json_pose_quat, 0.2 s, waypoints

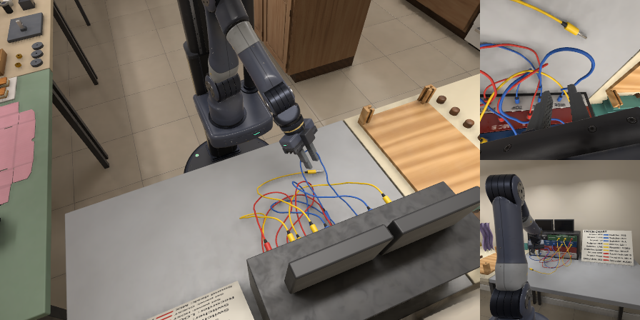R 507 130 139, 50 28 -82, -48 88 0, 26. Base. Camera 927 -212 886, -56 16 -82, 36 93 -6
{"arm": {"position": [0.507, 0.130, 0.139], "rotation": [0.293, -0.237, 0.923, 0.078], "gripper": 0.026}, "base": [0.000, 0.000, 0.000]}

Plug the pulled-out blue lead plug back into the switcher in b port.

{"arm": {"position": [0.516, 0.127, 0.139], "rotation": [0.298, -0.159, 0.940, 0.053]}}
